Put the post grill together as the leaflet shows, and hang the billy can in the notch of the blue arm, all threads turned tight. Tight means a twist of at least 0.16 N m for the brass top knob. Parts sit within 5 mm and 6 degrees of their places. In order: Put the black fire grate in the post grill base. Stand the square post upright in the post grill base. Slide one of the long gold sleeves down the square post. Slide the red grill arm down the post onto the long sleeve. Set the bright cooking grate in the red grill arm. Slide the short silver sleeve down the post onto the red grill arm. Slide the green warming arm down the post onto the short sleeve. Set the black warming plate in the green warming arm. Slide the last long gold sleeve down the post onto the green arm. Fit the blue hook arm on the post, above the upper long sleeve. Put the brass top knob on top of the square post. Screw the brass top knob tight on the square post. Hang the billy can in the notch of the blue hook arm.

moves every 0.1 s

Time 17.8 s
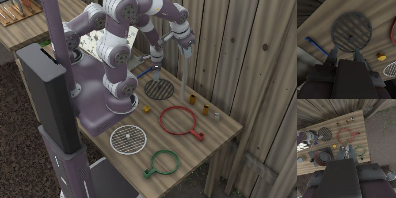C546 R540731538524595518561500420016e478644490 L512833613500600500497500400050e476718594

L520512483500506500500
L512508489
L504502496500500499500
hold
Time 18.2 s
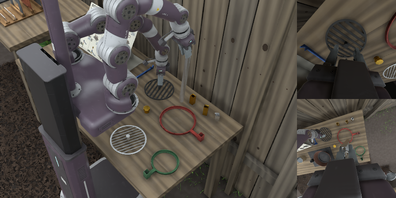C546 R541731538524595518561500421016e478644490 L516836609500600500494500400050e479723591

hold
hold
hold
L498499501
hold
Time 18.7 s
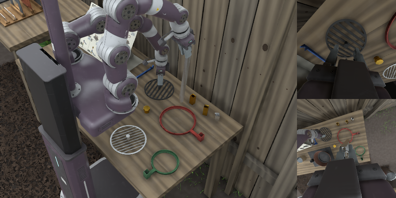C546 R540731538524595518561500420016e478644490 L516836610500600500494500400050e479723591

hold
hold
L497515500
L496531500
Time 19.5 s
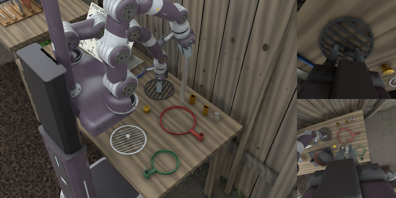C546 R540731538524595518561500420016e478644490 L515851610500600500494500400050e478738591

hold
L499499500500500500460
L499499500500500500460
L499499500500500500467
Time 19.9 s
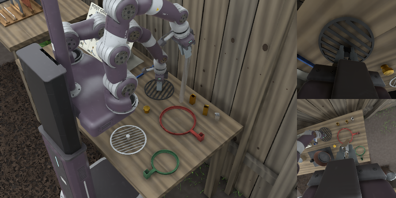C546 R540731538524595518561500420016e478644490 L515851610500600500494500400019e478738591

hold
L499496500
L497481499
L494464498500499499500
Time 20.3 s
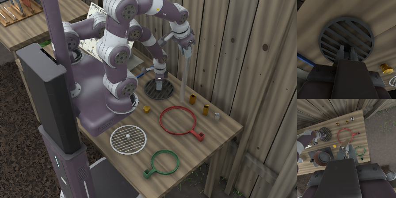C546 R541731538524595518561500420016e478644490 L515848610500600500494500400019e478734591

L485460495500493500500
L476465492500487501500
L470472490500484501500
L468478489500483500500
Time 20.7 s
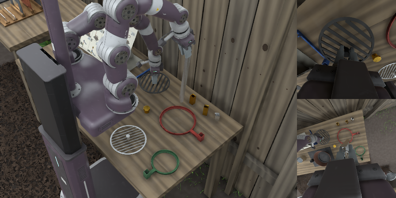C546 R540731538524595518561500420016e477644490 L506834607500600501510500401019e477715591

L467480489499482500500
L467480489499482501500
L467480489500483501500
L466480488500483501500
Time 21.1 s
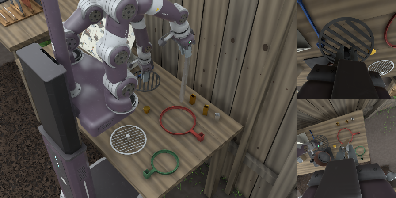C546 R540731538524595518561500420016e478644490 L493826602501600500536500407019e473703591

L466483488500482501500
L465486488500482501500
L464491488500483501500
Re499500500 L463497488500483500500e495494505
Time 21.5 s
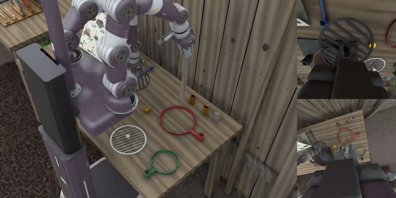C546 R540731538524595518561500420016e478644490 L478821596500600500559500420019e468695590

L463502488500483500500
L464506488500482501500
L464508488500482501500
L464508487500483500500
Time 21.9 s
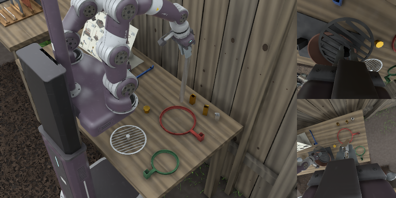C546 R540731538524595518561500421016e478644490 L463824591500600500579500439019e466697593

L464508487500483500500
L464508488500484501500
L465508489500489501500
L467507489500494500500
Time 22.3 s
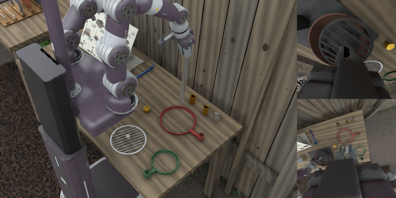C546 R540731538524595518561500421016e478644490 L450828587500600500590500456019e462704597

L479504492500497500500
hold
hold
hold
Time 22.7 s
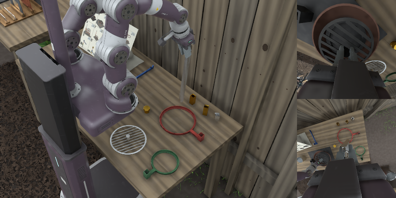C546 R540731538524595518561500420016e478644490 L443830584500600500592500460019e461707599

hold
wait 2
L499499499
hold
hold
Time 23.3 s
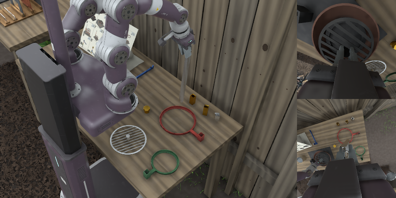C546 R540731538524595518561500420016e478644490 L443830584500600500592500460019e461707599

hold
L498513500501500499500
L497527500503500499500
L497528500503500499500
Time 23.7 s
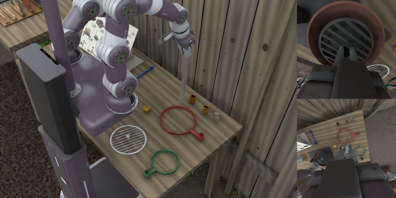C546 R540731538524595518561500420016e478644490 L442838584501600503592500460019e461714599

L498522499
L498517499
L499513500
L500506500
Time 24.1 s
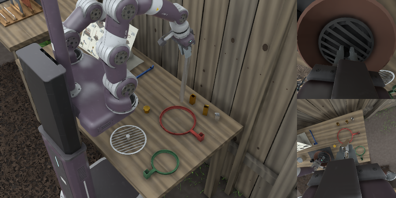C546 R540731538524595518561500421016e478644490 L442846584501600503592500460019e462724599

hold
hold
hold
L499500499500500500531
hold
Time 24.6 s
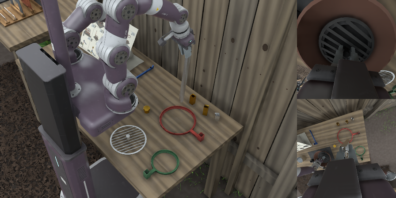C546 R540731538524595518561500420016e478644490 L442846584501600503592500460039e462724599

hold
L499499500
L500488500
L502470499
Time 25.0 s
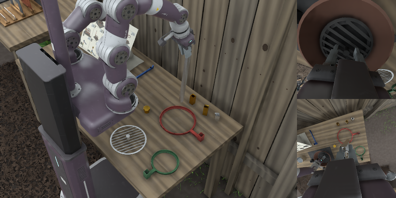C546 R540731538524595518561500420016e478644490 L442842584501600503592500460050e462723599

L511460498502502499500
L524460497504507498500
L536467495505511497500
L542477494506514496500
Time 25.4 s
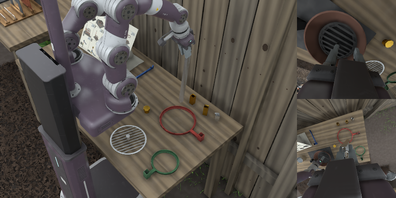C546 R540731538524595518561500420016e478644490 L454827583505599509586500450050e467705588

L546482494506516495500
L547483495506516495500
L547483494506516494500
L547484494506516493500
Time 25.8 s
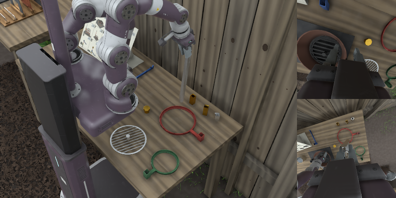C546 R540731538524595518561500420016e478644490 L475820580516597516572500430050e472696574

L546484493506516493500
L546483493505515493500
L547483493505515493500
L547483493505516492500
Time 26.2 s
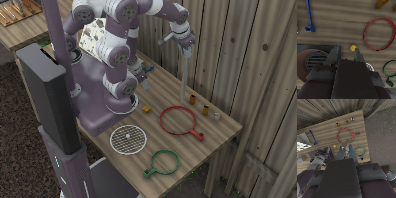C546 R540731538524595518561500420016e478644490 L496813578530594519553500415050e474690566

L547483492504516492500
L547483492503516492500
L546483492503516492500
L546483492502516491500
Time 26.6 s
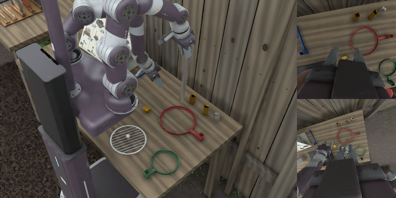C546 R540731538524595518561500420016e478644490 L517805574544588515531500405050e474688564

L547483492502516491500
L546482492501515491500
L546482491501515491500
L546482491500516490500
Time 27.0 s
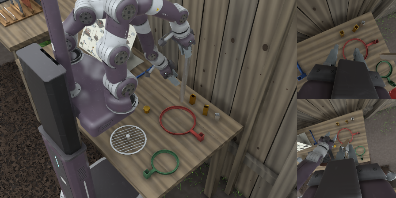C546 R540731538524595518561500420016e478644490 L538798571558582505508500400050e475688564

L545482490499516490500
L545482490499516491500
L545482490499516491500
L545482491498515491500
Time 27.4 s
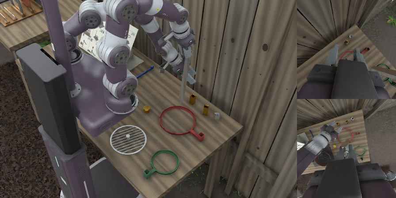C546 R540731538524595518561500420016e478644490 L559791566567573489484500401050e479691566

L544483491498513492500
L541484492498509494500
L530487494499505497500
L513493497
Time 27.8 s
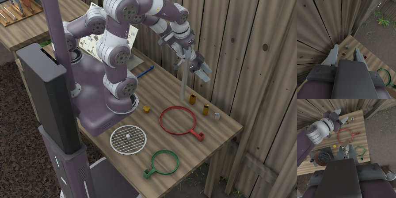C546 R541731538523595518561500420016e478644490 L574785564570569480473500404050e484697568

L501498500499500499500
hold
hold
hold
hold
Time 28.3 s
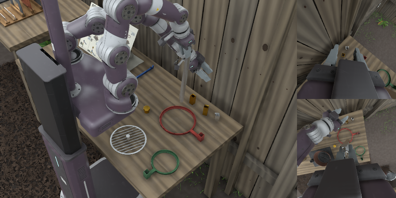C546 R540731538524595518561500421016e478644490 L574785564570568480473500404050e484698568

hold
L498498499
hold
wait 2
R498499500 L498500500
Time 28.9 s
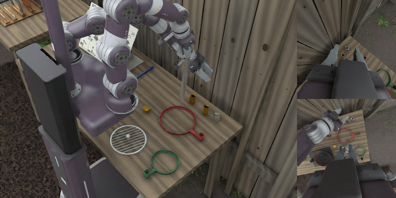C546 R540731538524595518561500420016e478644490 L574785564570568480473500404050e484698568

R498504500e500507500 L498505500e500507500
R498511500e500515500 L498513500e500515500
R498518500e501520500 L498520500e501521500
R498522500e502520501 L499524500e502524501
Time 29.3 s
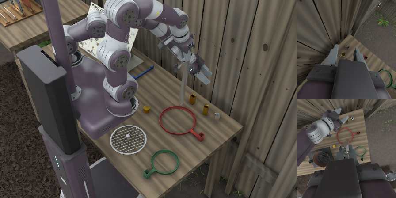C546 R540735538523595518561500420016e478649491 L574789564570568480473500404050e484703568

R498519500e501519501 L498521500e501522501
R498515500e500519500 L498518500e500520500
R498515500e499519500 L498516500e500519500
R497516499e500519500 L498518500e500520500
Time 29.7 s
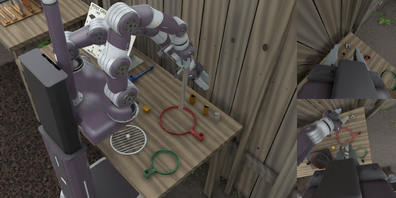C546 R541746538524595518561500420016e478657491 L574800564570568480473500404050e485712568

R498516500e500518500 L498518500e500520500
R498516500e500519500 L498518500e500519500
R498516500e500519500 L498517500e500519500
R498514500e499519499 L498516500e500519500
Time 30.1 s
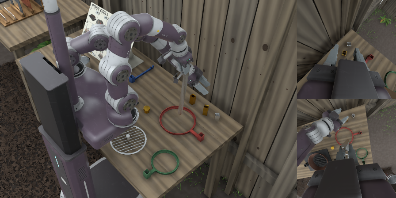C546 R540753538523595518561500420016e478665491 L574807564570568480473500404050e485721568

R498515500e499520499 L498517500e500519500
R498513500e498520499 L498515500e500517500
R498507500e498515498 L499508500e499512500
hold
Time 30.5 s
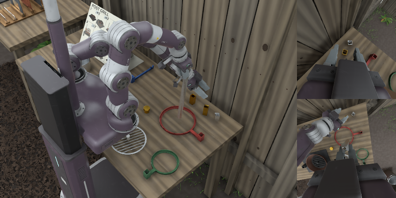C546 R540761538523596518561500420016e478673490 L574815564570568480473500404050e484727568

hold
hold
hold
hold
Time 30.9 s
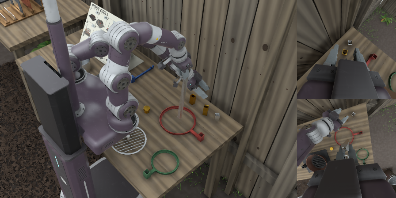C546 R540761538523595518561500421016e478674490 L574815564570568480473500404050e484728568

L498510500
L498522499
L498529499
L498530500
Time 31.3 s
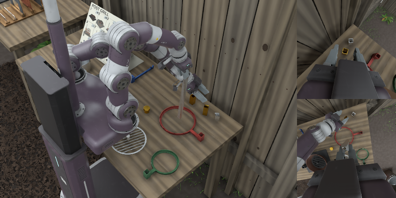C546 R540761538524595518561500420016e478674490 L574821563570568480473500404050e486734568

L498526501
L498520501
L498511500
hold
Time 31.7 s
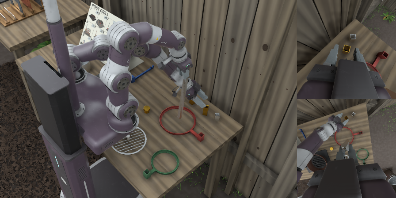C546 R540761538523595518561500420016e478674490 L574832564570568480473500404050e487742568

hold
hold
hold
L502513498501506500500
L506526496501511499500
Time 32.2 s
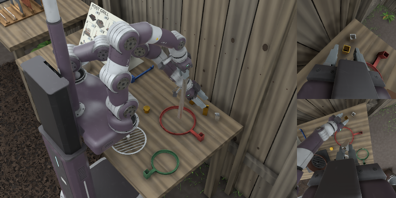C546 R540761538524595518561500420016e478674490 L575833563570568479472500404050e488745569

L509528495500509499500
L511521495500505500500
L506511496
L501503498
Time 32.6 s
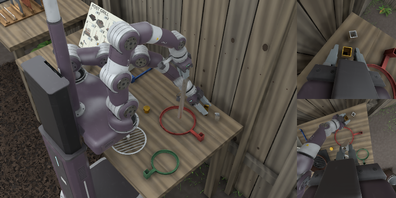C546 R541761538523595518561500420016e478674490 L579844561567569472461500408050e488759569

hold
L499498500500500499460
L499499500500500499460
L498499500500500500460
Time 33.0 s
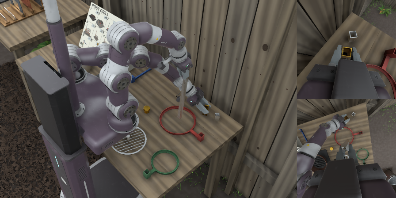C546 R540761538524595518561500421016e478674490 L579844561568568472461501408027e488760569

L498499500500500500490
L498496501500500500490
L495480503499499501490
L491463506499498502500
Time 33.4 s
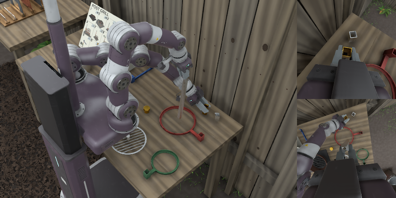C546 R541761538523595518561500420016e478674490 L579841562567568472461500408026e488756569

L479461514497495504490
L468466523496492505490
L461473529495489506490
L459478531495488506490
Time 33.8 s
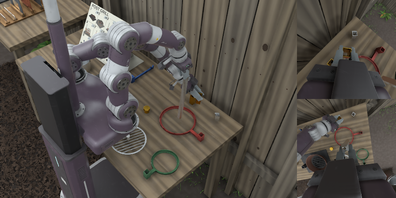C546 R540761538524595518561500421016e478674490 L567827571566571476473493404024e485734574

L459480531495487504500
L459480531496487503500
L459479532497486503500
L459479532498485503500
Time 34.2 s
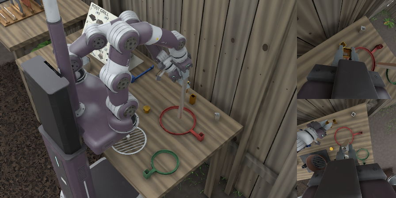C546 R540761538524595518561500421016e478674490 L550818584566573484493486401024e476718580

L459480532499485502500
L459480533500485501500
L459479533501485501500
L459479534502484501500
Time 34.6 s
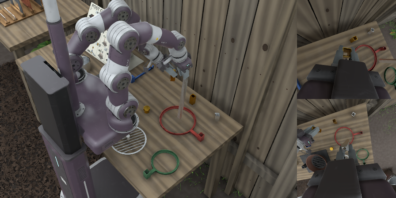C546 R540761538524595518561500421016e478674490 L535811596567574497512485402024e465706584

L459479534503483500500
L459480533503483500500
L458479534504483501500
Re499501500 L458479534505483501500e475480501
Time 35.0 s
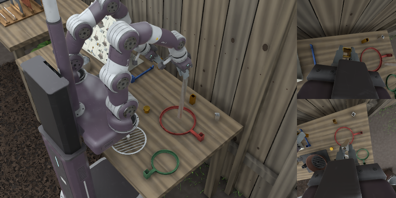C546 R540761538524595518561500421016e478674490 L515801612565574519538490408024e453696585

L458479534505483500500
L459479534506483500500
L458479534506483501500
L458479533506482501500
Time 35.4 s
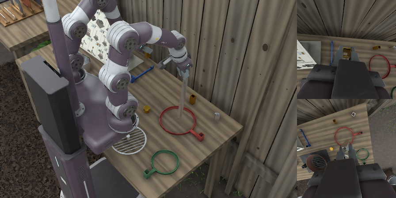C546 R540761538524595518561500421016e478674490 L498793627558571539559496420024e442689584

L461480531506484500500
L466482527505487499500
L479489516502492499500
L492495505
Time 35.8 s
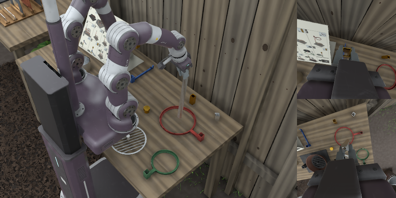C546 R540761538524595518561500421016e478674490 L485786637550568553572500431024e434685583

R499497499
hold
B500501500
B500508500
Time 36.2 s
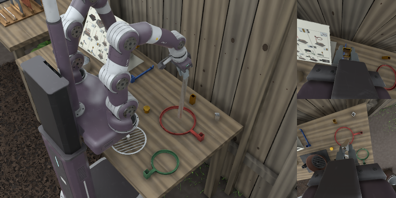C546 R540761538524595518561500421016e478674490 L484786638549568554573500432024e434685583

L498499500 B500520500
B500534500
B501546500
B501554500
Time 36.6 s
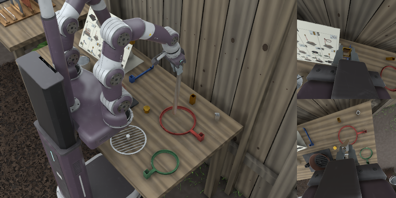C546 R532761548523595518561500421016e469674500 L476786647549568554573500432024e425685594

B501559499
B501560499
B501557500
B500549500
